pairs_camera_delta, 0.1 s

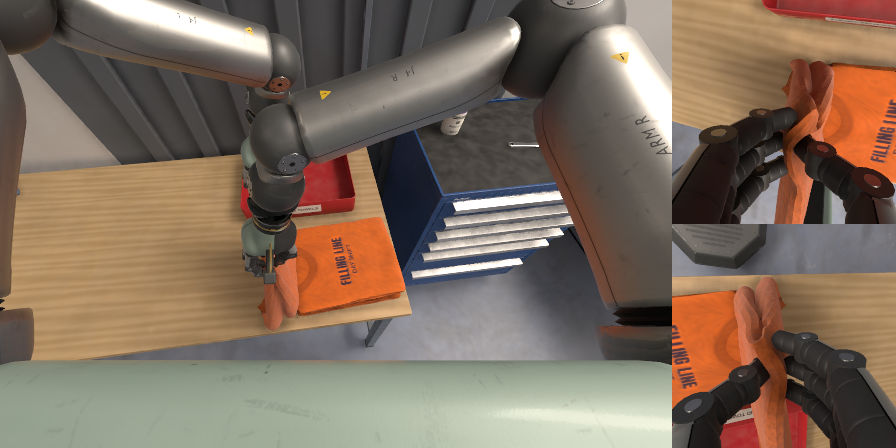R -142 77 552, -26 56 78, -94 2 -33, 6, tips 0 -18 145, 23 0 146, 0 6 147, -23 3 146. L -179 -90 660, -26 57 78, 95 -1 32, 4, tips 0 16 145, 23 0 145, 0 -6 148, -23 0 145. Base. Head 0 57. Camera 1640, 0 -54 -84

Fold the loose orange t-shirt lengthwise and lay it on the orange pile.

R: position x=+16 y=+4 z=+11 rotation rx=-0.1 ry=-0.7 rz=+0.4 grip=-6 thumb thumb_x=+0 thumb_y=+20 thumb_z=-8 index index_x=+0 index_y=-10 index_z=-5 middle middle_x=+0 middle_y=-13 middle_z=-6 ring ring_x=+0 ring_y=-8 ring_z=-4 | L: position x=+17 y=+3 z=+12 rotation rx=+0.1 ry=-0.4 rz=+0.3 grip=-4 thumb thumb_x=+0 thumb_y=-18 thumb_z=-8 index index_x=+0 index_y=+6 index_z=-3 middle middle_x=+0 middle_y=+14 middle_z=-6 ring ring_x=+0 ring_y=+7 ring_z=-3 | base forward=+0 left=+0 turn_left=+0.0
